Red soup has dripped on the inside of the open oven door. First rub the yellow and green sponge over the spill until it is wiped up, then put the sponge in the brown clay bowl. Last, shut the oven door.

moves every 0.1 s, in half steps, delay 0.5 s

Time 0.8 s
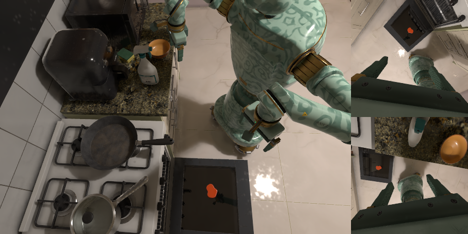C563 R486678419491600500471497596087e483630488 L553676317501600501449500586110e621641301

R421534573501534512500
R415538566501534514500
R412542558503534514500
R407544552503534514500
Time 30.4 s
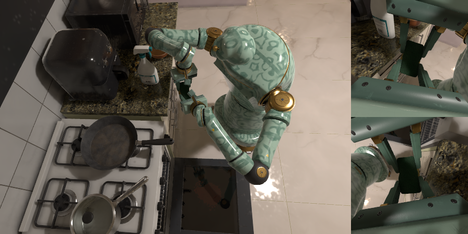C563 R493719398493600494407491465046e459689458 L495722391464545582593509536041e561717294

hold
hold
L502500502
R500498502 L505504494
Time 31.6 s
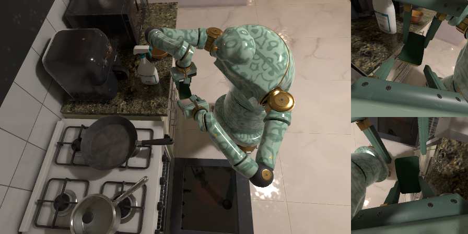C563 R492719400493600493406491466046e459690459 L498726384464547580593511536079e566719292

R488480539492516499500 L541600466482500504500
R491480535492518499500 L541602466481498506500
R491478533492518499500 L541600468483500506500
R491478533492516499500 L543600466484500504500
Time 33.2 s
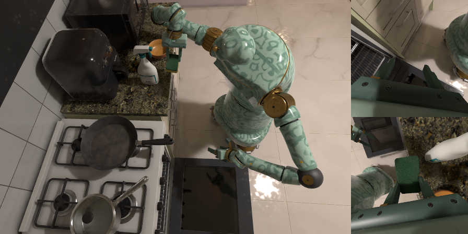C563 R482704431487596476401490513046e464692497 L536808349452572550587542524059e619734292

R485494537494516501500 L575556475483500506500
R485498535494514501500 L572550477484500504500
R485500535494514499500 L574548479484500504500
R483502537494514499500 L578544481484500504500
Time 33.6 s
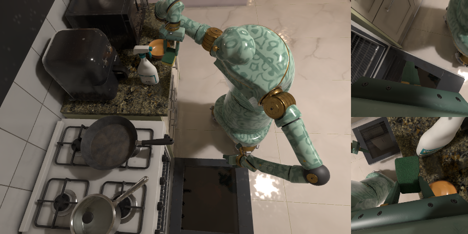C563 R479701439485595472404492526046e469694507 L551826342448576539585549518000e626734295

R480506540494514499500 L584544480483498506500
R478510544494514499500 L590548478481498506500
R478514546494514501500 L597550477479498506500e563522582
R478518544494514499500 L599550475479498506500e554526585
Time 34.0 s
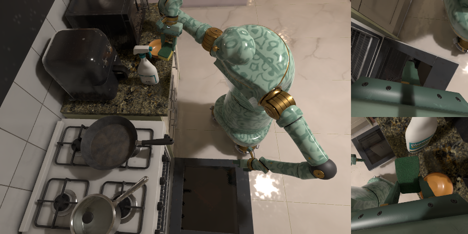C563 R475700447481593468407494537046e474697516 L567838337444578530583555512000e636737301

R478520542494514499500 L594558479482498504500e537536580
R476520540494512499500 L582572480482498504500
R479520534496508502500 L562586486486500505500
R483516529498506502500 L535596491490500503500
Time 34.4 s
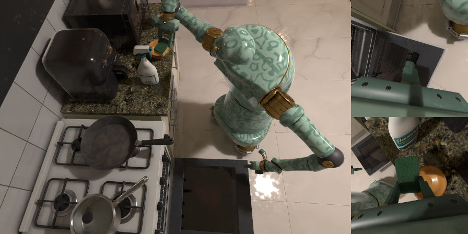C563 R470702456479592466412497547046e482701525 L586848332441578519580560505000e649740314

R488512521498506500500 L514590495494498501500
R493506513 L502566500496498500500
R497504508 L500538500
R500502502500502500500
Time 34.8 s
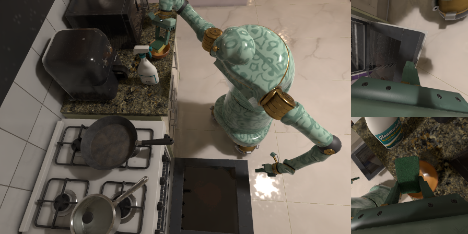C563 R465707464476590464417500555046e494706534 L605862327437577508577563498000e657748331

hold
R500498500
hold
R500506500
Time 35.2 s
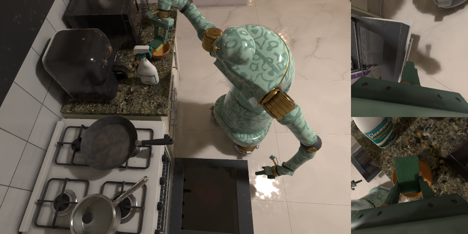C563 R463709468475589463418500558046e500707538 L607878327435576505576565495000e647765339

R500522502
R500538504
R502548504
R500548504e535516515 L500500500
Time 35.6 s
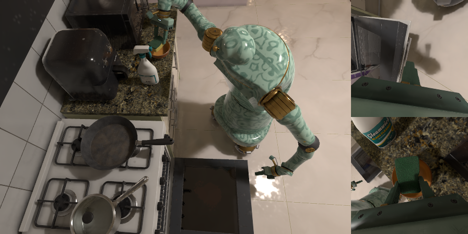C563 R462709468474590464419500558046e500707538 L607879327436577505577564495000e646767340

R500542504e527514511
R500528504e518508506
R502512502e510508505
Re502502500
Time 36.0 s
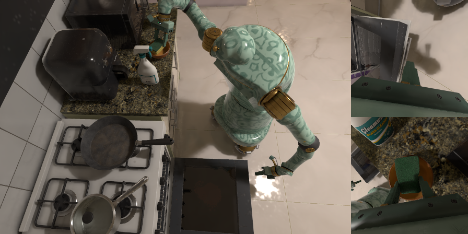C563 R462715469474590464419500558046e504708539 L607879327436577505577564495000e646767340

R500502500500500500500
hold
hold
R500500500500500500519
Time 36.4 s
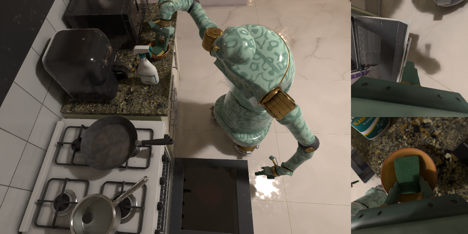C563 R462723469474589463419500558046e510711542 L607879327436577505577564495000e646767340

hold
hold
hold
R502490502 L498502500
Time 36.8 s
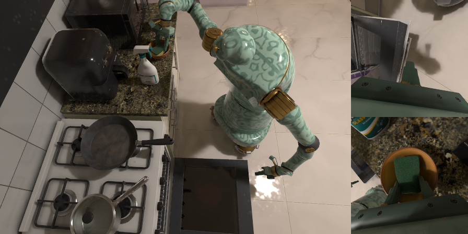C563 R462723469474589463419500558046e510711542 L607879327436577505577564495000e646767340

R504474504 L492510499
R505456507 L484524499
R509440507500498502500 L474540498498502500500
R518428504501498508500 L466546499498502500500
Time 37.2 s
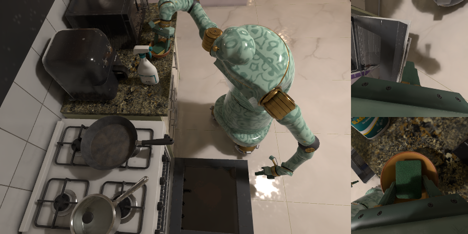C563 R462723469474589463419500558065e510711542 L607879327436577505577564495000e646767340

R530418499501496514500 L462548500
R534426497500496516522 L466540501
R528446497501498512500 L476526502
R516468496501498508500 L486514501e445520505
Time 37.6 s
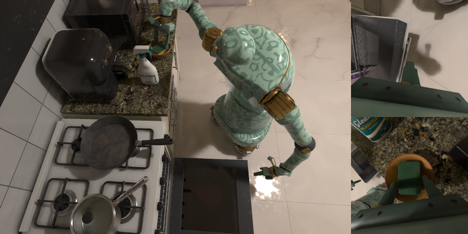C563 R463716470474589463419500558065e508710541 L605883326436577505577564495000e643769340

R506488497 Le470510501
hold
hold
hold
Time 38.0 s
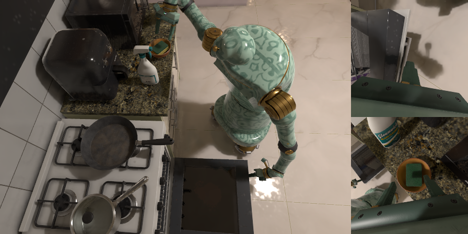C563 R469701470466586463418492556086e502707538 L597892326436576505576565494000e626780342

R502498502
hold
hold
hold
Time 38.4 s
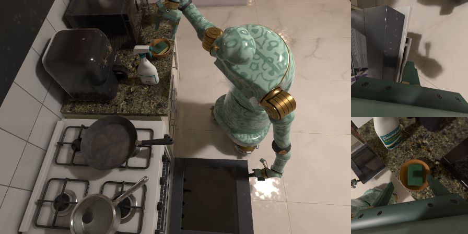C563 R470698470464586463418489556087e499706537 L596893326436577505576564494000e619782342

L496484502500500504500
L490464501501500508500
L486438501501500514500
L478418502502500520500
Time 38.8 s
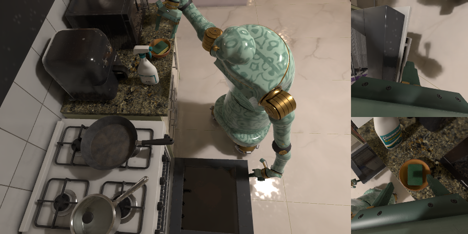C563 R470698470464586463417490556087e499706537 L596893326436577505577564494000e619782342

L470396503502500526500
R500500502 L462386502501500530500
R500500502 L453382504503500532500
L447378505503502534500
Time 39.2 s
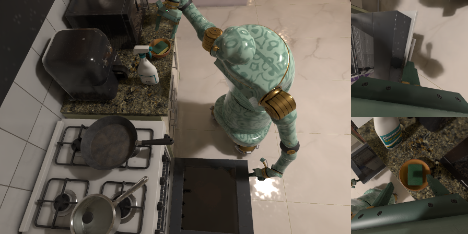C563 R470698470464586463417490556087e499706537 L595889326434575505575566494000e628779341

L439378506503502536500
L435380506503502536500
L429380507503502536500
L425380507503502536500
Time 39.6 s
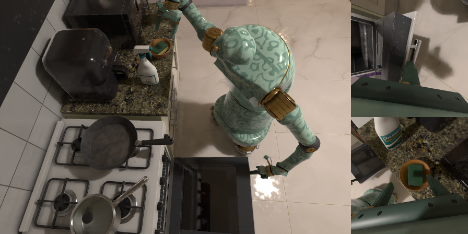C563 R470698470464586463418489556087e499706537 L592869327423563505563577496000e646766340

L423382507503502536500
L423382507502502538500e508486499
L419386508502500538500e502494496
L419390508501500536500e498502498
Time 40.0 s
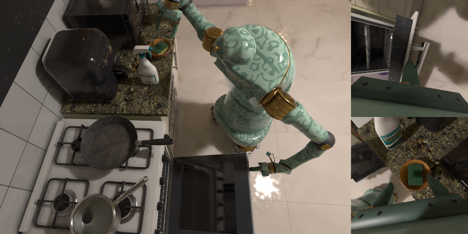C563 R470698470464586463418489556087e499706537 L585845327411545506545589497000e657754339

R500500502 L415392508501502536500e494512501
L413394510503502534500
L413398510502502526500
L413404510
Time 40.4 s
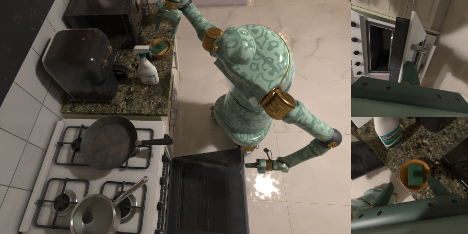C563 R470698470464586463418489556087e499706537 L572822328403523507523597499000e661748339

L413408510500502504500
L411412510500502498500
L409416510500500496500
L405420509498500496500
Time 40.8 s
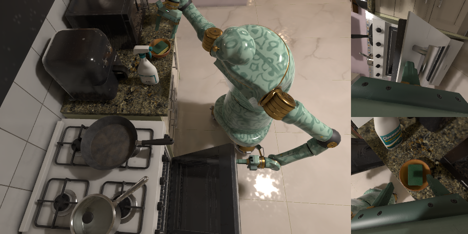C563 R470698470464586463417489556087e498706537 L555802329400502506502600500000e660749339

L401426509498502496500
L401432507500502496500
L399440507501500494500
L397448506499500494500
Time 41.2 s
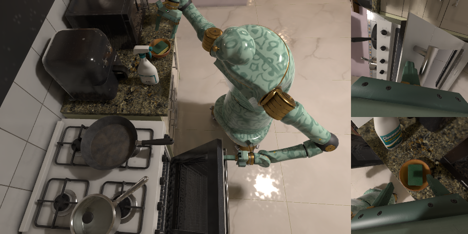C563 R470698470464586463418489556087e498706537 L537786331400505507505600500000e657751335

L395456506499500492500e383546461
Re496502498 L397464506499500492500e378544472
L403470507501500492500e381534481
L409476506501498494500e389524488
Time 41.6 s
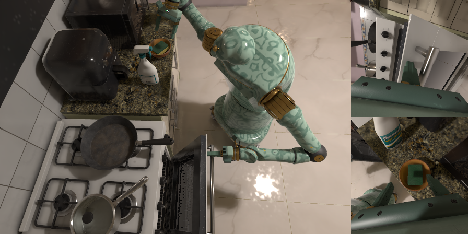C563 R470698470464586463418489556087e498706537 L517774332401513507513599499000e645758325

L419482504501498494500e400514495
L429486503499500494500e414510498
L437490504498500496500e426506501
L447494503500500496500e439502504
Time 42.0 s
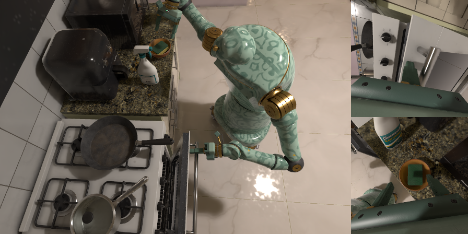C563 R470698470464586463417489555087e498706537 L495766334402521507521598498000e621767316

L460496502500500496500e453500504
L470498503500500496500
L484498500
L496498502
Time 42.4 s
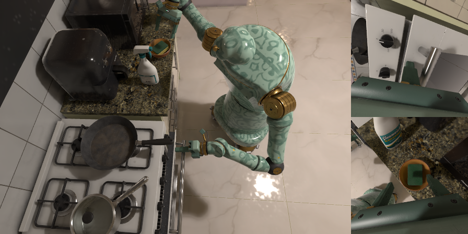C563 R470698470464586463418490556087e498706537 L478763335404526507526597498000e599771313

hold
hold
hold
hold
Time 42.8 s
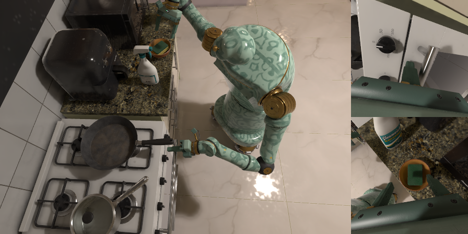C563 R470698470464586463417490556087e498706537 L469762336405529507529596498000e588771314

hold
L502496500
hold
hold
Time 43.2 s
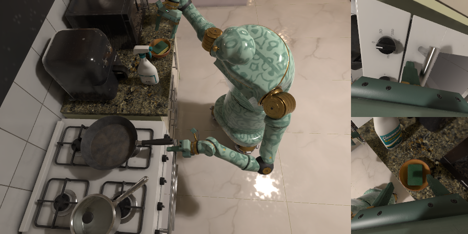C563 R470698470464586463417490556087e498706537 L469762336405529507529596498000e587771314

hold
L514496499
L530490499
L555482495
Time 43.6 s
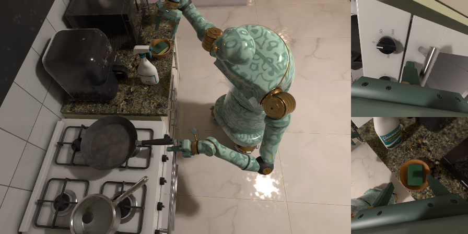C563 R470698470464586463417490555087e498706537 L469762336405529507529596498000e588771314

L575476493500500500540
L583474496500500500540
L581474496500500500540
L563480496500500500540
